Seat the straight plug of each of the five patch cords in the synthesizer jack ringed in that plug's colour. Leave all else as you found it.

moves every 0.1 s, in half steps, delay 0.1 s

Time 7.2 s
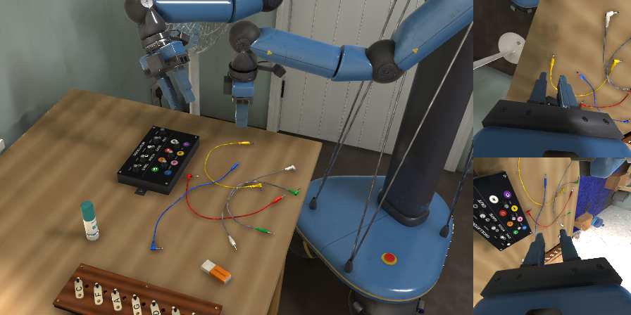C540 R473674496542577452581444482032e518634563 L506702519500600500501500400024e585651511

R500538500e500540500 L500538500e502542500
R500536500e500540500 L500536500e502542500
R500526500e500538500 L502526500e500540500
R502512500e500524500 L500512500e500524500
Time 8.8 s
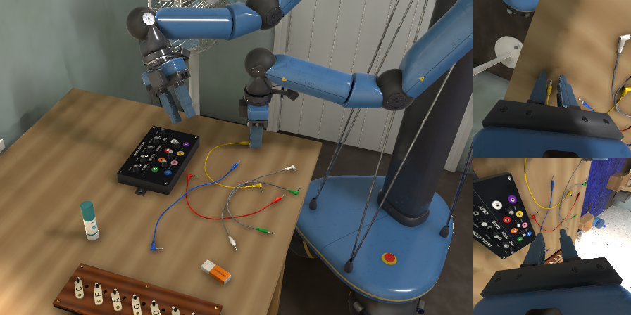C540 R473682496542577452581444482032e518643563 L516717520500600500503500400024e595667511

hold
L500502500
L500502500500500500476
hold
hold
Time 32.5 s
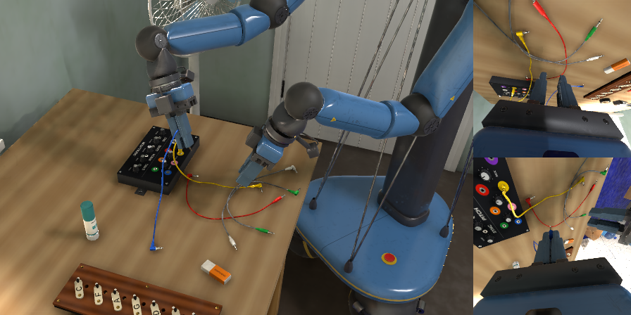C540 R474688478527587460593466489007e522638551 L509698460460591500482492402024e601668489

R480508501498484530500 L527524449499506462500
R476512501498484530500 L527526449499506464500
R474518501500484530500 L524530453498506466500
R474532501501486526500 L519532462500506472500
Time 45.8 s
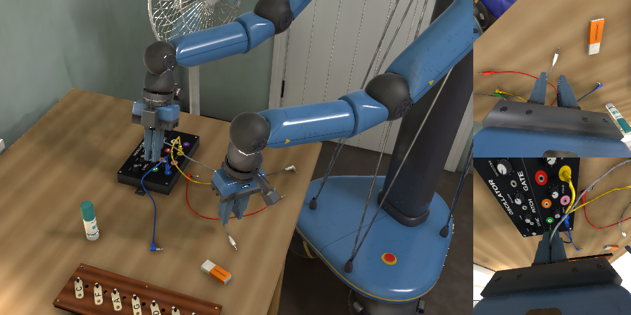C540 R455701481490593464596500473007e523641552 L501706438489599501413491452024e578647475

L504516486
L502504496496500500500
L500498500498500500500
hold
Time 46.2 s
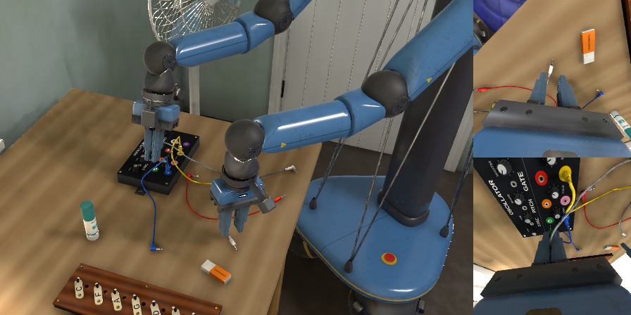C540 R455701481490593464596500473007e523641552 L502709436492600496411491456024e577647475

hold
hold
hold
R500504500 L510510485502504496500
R500510500 L518522468503508494500
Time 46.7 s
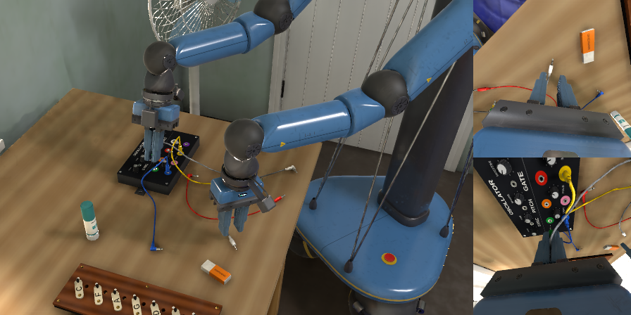C540 R455701481490593464596500473007e523641552 L502709436492600496411491456024e577645474

R500514500 L516528466502508496500
R502512500 L513532473
R500508502 L508526483
R502508502 L505520493500500498476
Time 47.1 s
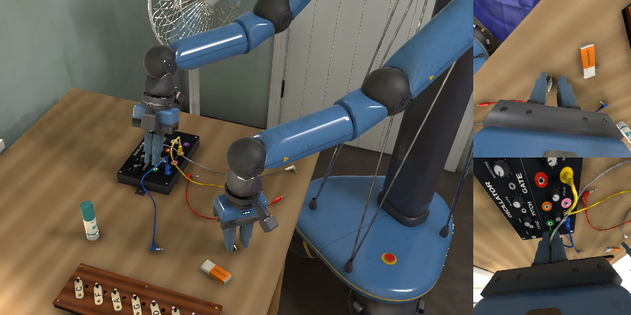C540 R455703481490593464596500473007e523641551 L505716429495600498409495460024e576641469

R500510502 L502510498
R500512500
R500508500
hold
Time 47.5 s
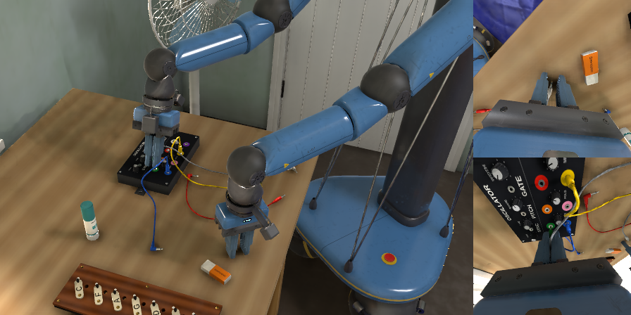C540 R455705481490593464596500473007e523640551 L505717429496600498408495460006e575640469

hold
hold
hold
hold
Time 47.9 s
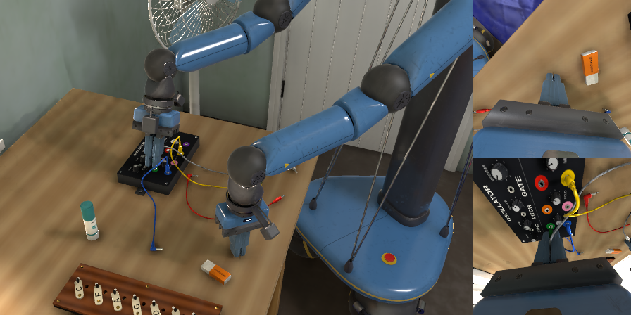C540 R455705481490593464596500473007e523640551 L505717428496600498408495460002e575640469

hold
hold
L498502500
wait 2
R502514500
R504524502502500498500
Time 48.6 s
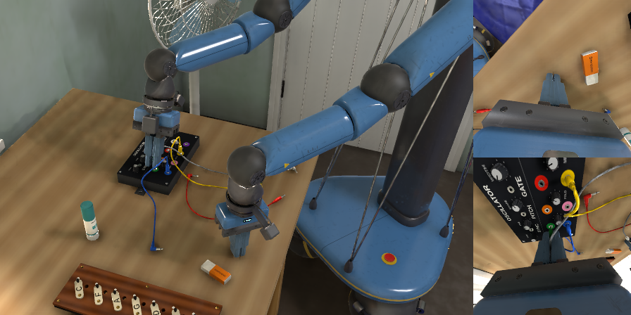C540 R455705481490593464596500473007e523640551 L505717428496600498408495460002e575639468

R504528502
R503530504
R503528504
L496502498
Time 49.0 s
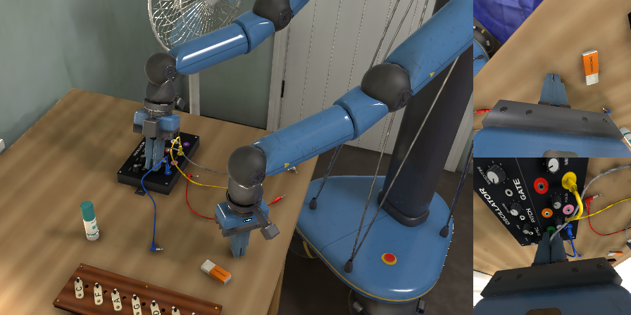C540 R455707481490593464596500473007e522639551 L505717429496600498408495460002e575639468

L496502498
hold
R503520504
R502510502
R502500500500500500500
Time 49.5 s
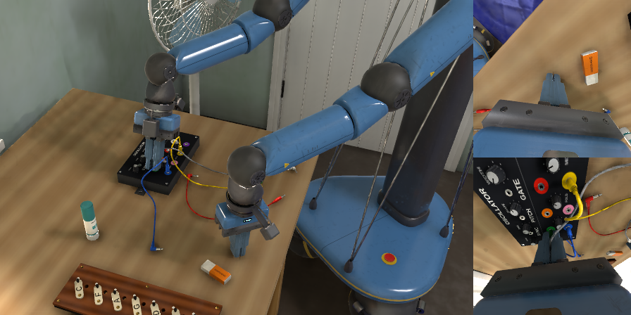C540 R455707481490593464596500473007e522639551 L505717428496600498408495460002e574639468

R500498498
hold
hold
R500498500
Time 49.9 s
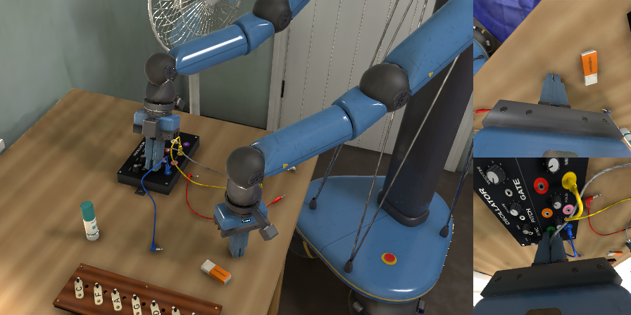C540 R455707481490593464596500473007e523640551 L505718428496600498408495460002e574639468

hold
R500498500500500500510
R500498500500500500506
hold
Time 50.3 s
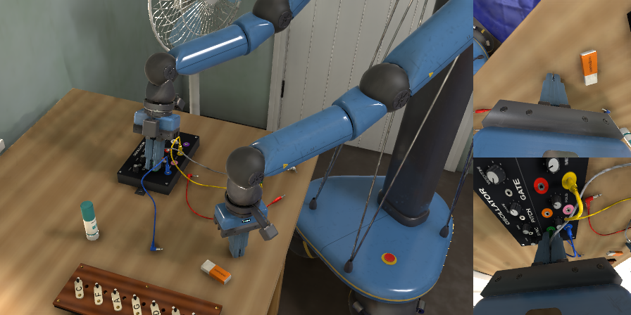C540 R455707481490593464596500473007e523640551 L505718428496600498408495460002e574639468

hold
hold
hold
hold
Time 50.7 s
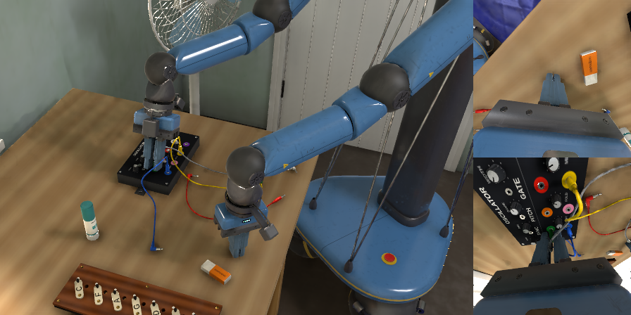C540 R455707481490593464596500473013e523640551 L505718428496600498408495460002e574639468

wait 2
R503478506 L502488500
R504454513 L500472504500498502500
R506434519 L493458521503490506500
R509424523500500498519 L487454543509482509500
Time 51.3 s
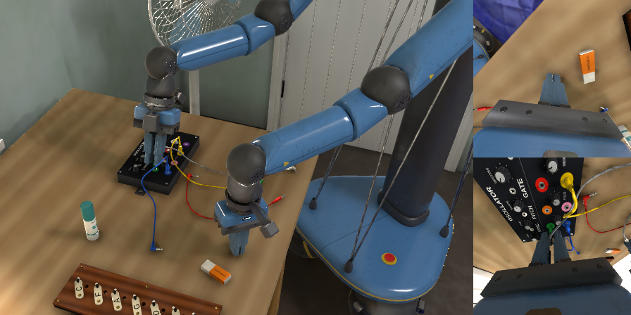C540 R456701483490593464596500473013e525644554 L505714429494600499409494458002e577644470

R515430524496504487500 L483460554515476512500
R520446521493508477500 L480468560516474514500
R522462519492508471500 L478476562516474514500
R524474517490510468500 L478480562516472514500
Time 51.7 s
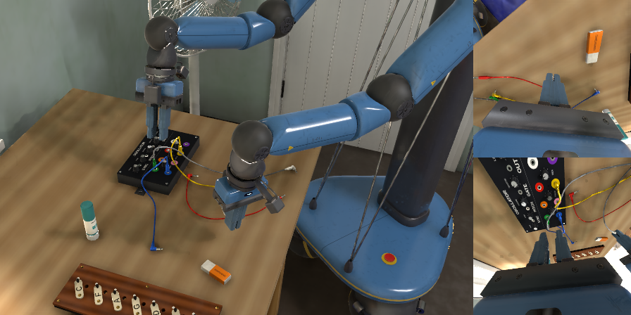C540 R459687488499592461595489470032e524646557 L501705441484599507419491442002e581650476

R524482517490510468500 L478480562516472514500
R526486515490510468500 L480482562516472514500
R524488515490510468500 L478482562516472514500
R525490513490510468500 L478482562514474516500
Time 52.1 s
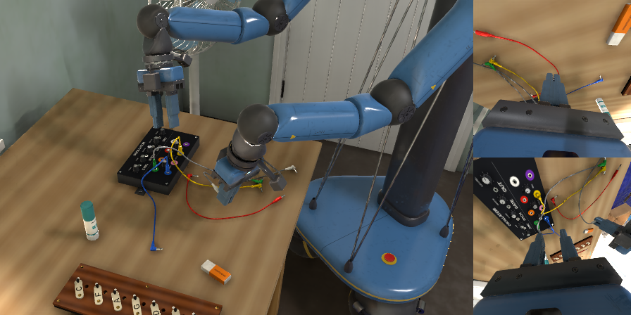C540 R465683491516587453586464464032e522646561 L496701455472595514435492425002e585656481

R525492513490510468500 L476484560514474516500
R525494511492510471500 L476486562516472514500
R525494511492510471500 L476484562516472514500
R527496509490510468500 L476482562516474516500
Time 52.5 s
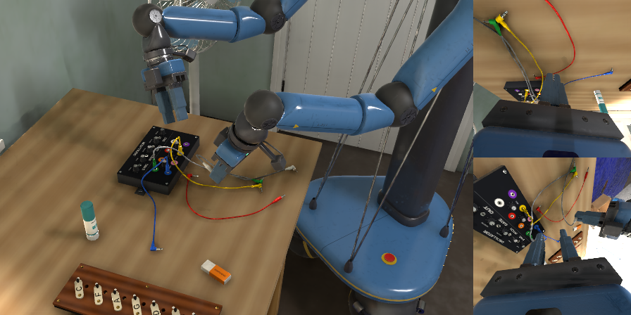C540 R470681494531577445573443461032e521648565 L491698468458589517453495412002e589661488

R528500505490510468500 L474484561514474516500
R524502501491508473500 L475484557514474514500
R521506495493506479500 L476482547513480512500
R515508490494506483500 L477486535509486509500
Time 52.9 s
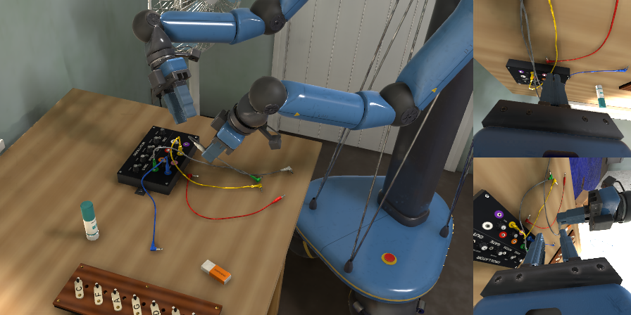C540 R475682495543565437556426462032e522650567 L486694481446582517472501404002e593665493

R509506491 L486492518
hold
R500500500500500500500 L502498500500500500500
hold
